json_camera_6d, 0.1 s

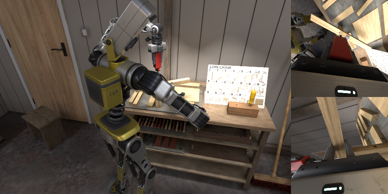R 139 -89 1370, -27 -53 80, 4 83 56, 30. L 79 -235 1265, 5 85 52, 86 -30 41, 42. Base. Camera 1620, -4 -85 -53
{"right": {"position": [0.139, -0.089, 1.370], "rotation": [0.963, -0.182, 0.200, 0.041, 0.828, 0.560], "gripper": 0.030}, "left": {"position": [0.079, -0.235, 1.265], "rotation": [-0.508, -0.424, 0.750, 0.860, -0.305, 0.410], "gripper": 0.042}, "base": [0.000, 0.000, 0.000]}

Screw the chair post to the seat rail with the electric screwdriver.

{"right": {"position": [0.140, -0.082, 1.375], "rotation": [0.962, -0.196, 0.189, 0.062, 0.835, 0.547], "gripper": 0.019}, "left": {"position": [0.080, -0.229, 1.269], "rotation": [-0.504, -0.424, 0.753, 0.862, -0.302, 0.407], "gripper": 0.032}, "base": [0.000, 0.000, 0.000]}
